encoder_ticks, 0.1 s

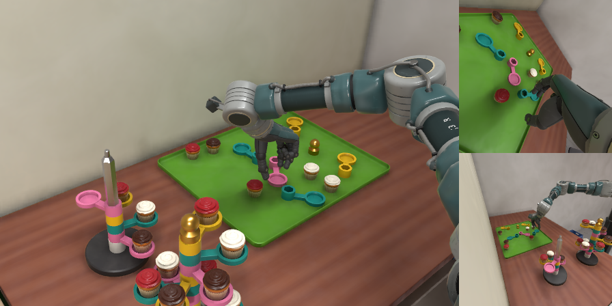R joints 99 73 -117 76 68 -97 114, 426 -588 112, -17 7 -98, -39 -92 0, 48, tips 15 15 124, 23 78 126, 7 79 125, -10 40 66, -21 39 60. Torso joints 695. Base. Camera 228 339 778, 26 -79 -56, -94 -34 4
3174,2877,711,2917,2819,943,3343,48,15,15,124,23,78,126,7,79,125,-10,40,66,-21,39,60,695,0,0,2048

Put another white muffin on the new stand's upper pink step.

3161,2902,696,2842,2841,944,3285,48,15,16,124,23,79,125,7,79,125,-10,40,66,-21,39,60,697,0,0,2048
